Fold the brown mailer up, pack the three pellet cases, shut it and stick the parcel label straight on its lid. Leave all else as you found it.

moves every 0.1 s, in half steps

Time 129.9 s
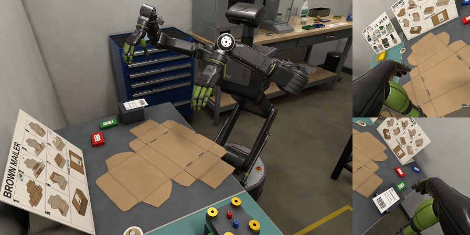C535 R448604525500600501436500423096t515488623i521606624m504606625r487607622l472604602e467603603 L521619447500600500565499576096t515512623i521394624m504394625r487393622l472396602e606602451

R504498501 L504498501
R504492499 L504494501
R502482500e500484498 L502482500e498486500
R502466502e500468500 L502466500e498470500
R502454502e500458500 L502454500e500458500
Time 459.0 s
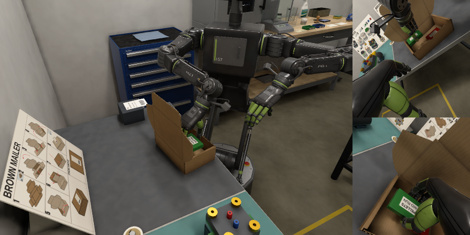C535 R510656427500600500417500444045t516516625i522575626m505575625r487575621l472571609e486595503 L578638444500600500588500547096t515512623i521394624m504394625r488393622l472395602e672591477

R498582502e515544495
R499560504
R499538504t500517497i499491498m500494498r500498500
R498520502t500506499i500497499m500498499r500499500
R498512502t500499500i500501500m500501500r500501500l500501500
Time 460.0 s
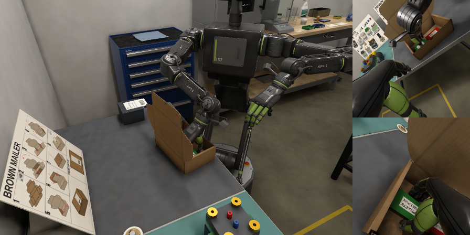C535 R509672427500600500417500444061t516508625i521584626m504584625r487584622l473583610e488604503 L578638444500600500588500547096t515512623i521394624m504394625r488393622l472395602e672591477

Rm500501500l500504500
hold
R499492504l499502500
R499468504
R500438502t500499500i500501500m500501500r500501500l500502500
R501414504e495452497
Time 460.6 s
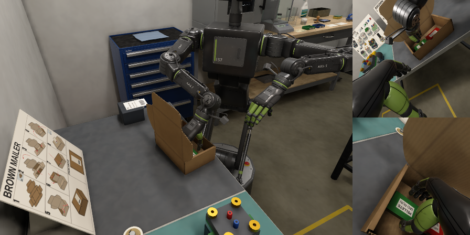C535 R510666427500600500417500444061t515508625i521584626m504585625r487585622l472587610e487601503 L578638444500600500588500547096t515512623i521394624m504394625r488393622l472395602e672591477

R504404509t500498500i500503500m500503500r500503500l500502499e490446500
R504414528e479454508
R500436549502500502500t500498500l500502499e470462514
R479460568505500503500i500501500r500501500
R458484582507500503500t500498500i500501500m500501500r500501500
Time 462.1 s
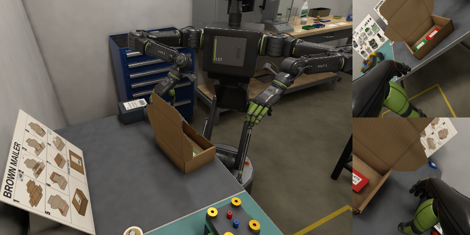C535 R477645482493599511418500443073t515503625i521591626m504591625r487591622l473593608e445585542 L578638444500600500588500547096t515512623i521394624m504394625r488393622l472395602e672591477

R405494532505496503500e465500587
R401492517503494504500
R414492510502494502500
R432494508502496502500
R442494508500496502500
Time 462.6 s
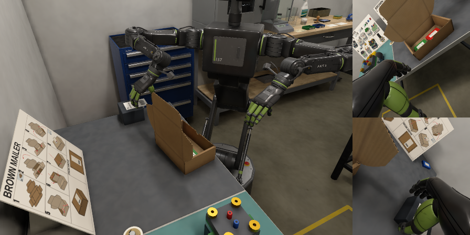C535 R454644488491599513420501440073t515503625i521591626m504591625r487592622l473593608e438586561 L578638444500600500588500547096t515512623i521394624m504394625r488393622l472395602e672591477

R440496508500496502500
R423496514503496504500
R406496522503494505500e495506552
R396498530503492505500e496504560
R395500534503492505500
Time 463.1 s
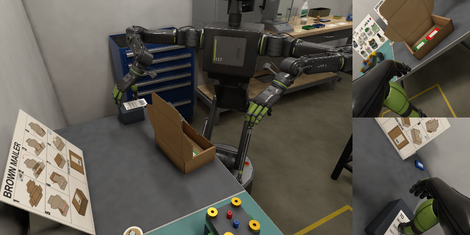C535 R432644492487598515424500435073t515503625i521591626m504591625r487592622l473593608e437588575 L578638444500600500588500547096t515512623i521394624m504394625r488393622l472395602e672591477

R395500534503494505500
R395500534503494505500
R395500536503492505500
R397500536503492505500
R397498536503492505500
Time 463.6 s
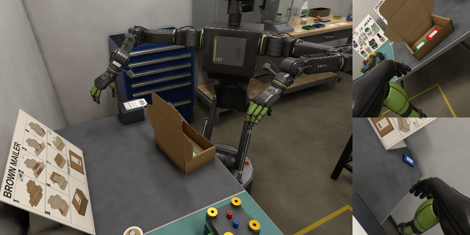C535 R406644500482597518428500431073t515503625i521591626m504591625r487592622l473593608e437591586 L578638444500600500588500547096t515512623i521394624m504394625r488393622l472395602e672591477

R395498534503492505500
R395500536505494505500e502496498
R397500534503494505500
R397498534503492505500
R397500536503492505500
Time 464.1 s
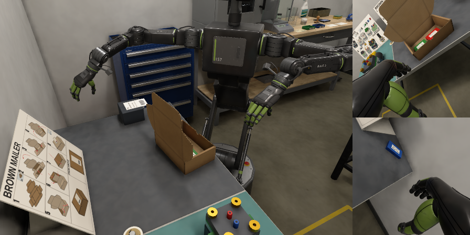C535 R374645510477595521433500425073t515503625i521591626m504591625r487592622l473593608e437591585 L578638444500600500588500547096t515512623i521394624m504394625r488393622l472395602e672591477

R399498533503492505500
R405500532503494505500
R443498518
R483496506
R502494500500498502500
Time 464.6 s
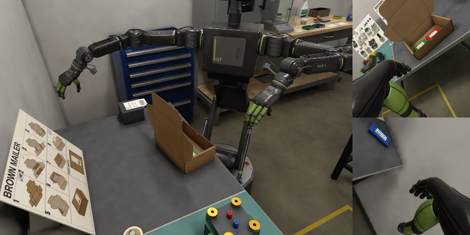C535 R354645517474594521437500423073t515503625i521591626m504591625r487592622l473593608e437592577 L577638444500600500588500547096t515512623i521394624m504394625r488393622l472395602e672591477

hold
hold
hold
hold
R506498499
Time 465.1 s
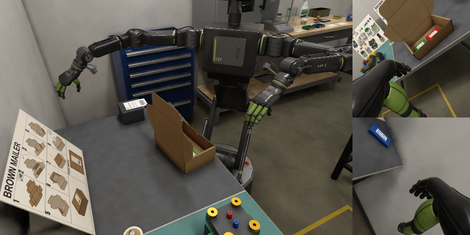C535 R354645517473594521437500422073t515503625i521591626m504591625r487592622l473593608e437592577 L578638444500600500588500547096t515512623i521394624m504394625r488393622l472395602e672591477

R506498499
hold
hold
B500500501
B502496510
B505489526
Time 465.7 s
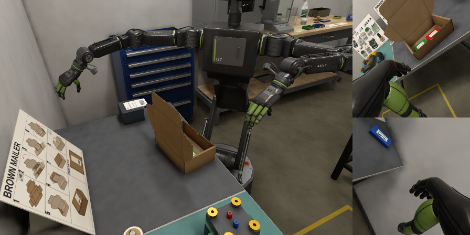C535 R355645514473594521438500422073t515503625i521591626m504591625r487592622l473593608e436592575 L579638445500600500588500548096t515512623i521394624m504394625r488393622l472395602e672591478

B509481543
B512476556
B514474563
B514474564
B512476557
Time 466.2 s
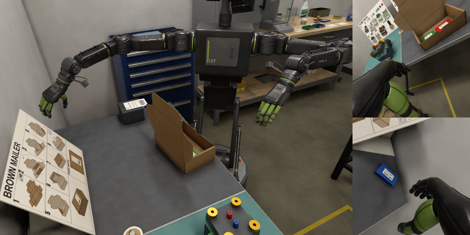C535 R355646469470594515455500411073t515503625i521591626m504591625r487592622l473593608e423592546 L588638447500600500576500564096t515512623i521394624m504394625r488393622l472395602e674591499

B509481546
B506488530
hold
hold
B500500500
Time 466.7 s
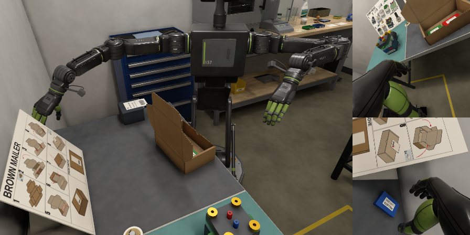C535 R359645449468594513464500407073t515503625i521591626m504591625r487592622l473593608e419592532 L594638449500600500570500571096t515512623i521394624m504394625r488393622l472395602e674591509

hold
hold
hold
hold
hold
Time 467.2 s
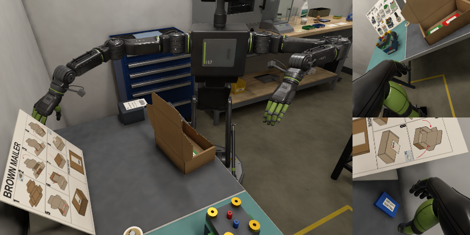C535 R359646448468594512464500407073t515503625i521591626m504591625r487592622l473593608e419592531 L594638448500600500570500572096t515512623i521394624m504394625r488393622l472395602e674591509

hold
hold
hold
hold
hold
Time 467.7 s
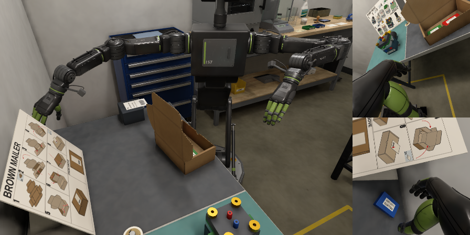C535 R359646449468594512464500407073t515503625i521591626m504591625r487592622l473593608e419592531 L594638449500600500570500572096t515512623i521394624m504394625r488393622l472395602e674591509

hold
hold
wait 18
R493532497t500502500i499499500m500499500r500499500l500499500
R485566495500502500500t500507500i499496500m500498500r500497500l500497501
R482580493t500502500i500499500m500499500l500498501
